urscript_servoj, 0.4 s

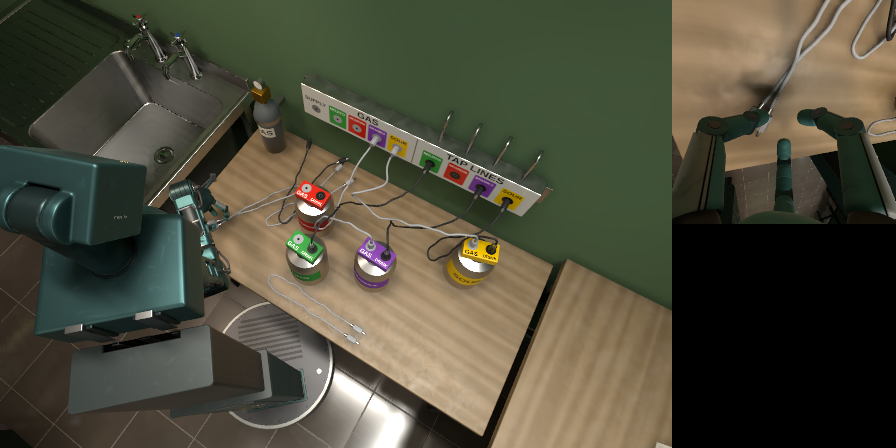R joints -11 6 99 -2 -79 165, 429 37 65, -18 -23 -96, -90 -36 25, 39, tips 0 -29 152, 24 14 152, -24 14 152. Torso joints 728. Base. Camera -214 -284 1293, 40 -6 -91, -19 -98 -2
servoj([-0.1937, 0.1070, 1.7357, -0.0298, -1.3810, 2.8878])
rq_move(188)
set_thumb([0.000, -0.029, 0.152])
set_index([0.024, 0.014, 0.152])
set_middle([-0.024, 0.014, 0.152])
set_torso([0.728])
set_base([0.000, 0.000, 0.0000])

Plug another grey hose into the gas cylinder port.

servoj([-0.1468, -0.0795, 1.9649, 0.1658, -1.2277, 2.8701])
rq_move(176)
set_thumb([0.000, -0.030, 0.152])
set_index([0.028, 0.016, 0.153])
set_middle([-0.028, 0.016, 0.153])
set_base([0.000, 0.000, -0.0002])
